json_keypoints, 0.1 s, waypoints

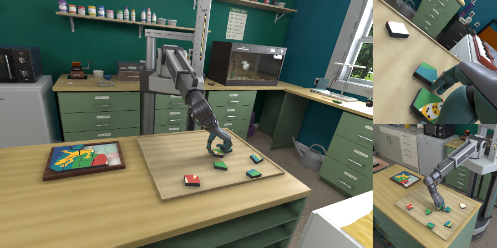R 569 293 31, 0 -1 -100, -30 95 0, 58, tips 15 11 122, 23 84 123, 7 84 123, -8 32 78, -18 32 70. Base. Camera 1405 136 490, -92 0 -38, -4 100 9
{"arm": {"points": [569.8, 293.3, 151.1, 580.9, 255.4, 31.2, 557.8, 329.7, 30.9], "thumb": [15.3, 10.8, 121.6], "index": [23.2, 83.5, 123.0], "middle": [6.6, 83.6, 122.8], "ring": [-8.3, 31.8, 77.9], "little": [-18.1, 32.4, 70.5]}, "base": [0.0, 0.0, 0.000]}

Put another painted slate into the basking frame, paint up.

{"arm": {"points": [569.4, 293.6, 143.8, 580.5, 254.5, 24.2, 558.1, 329.9, 23.4], "thumb": [15.4, 10.3, 121.9], "index": [23.2, 82.7, 123.0], "middle": [6.6, 83.8, 122.8], "ring": [-8.3, 31.4, 76.9], "little": [-17.5, 32.5, 70.5]}, "base": [0.7, 0.4, 0.000]}
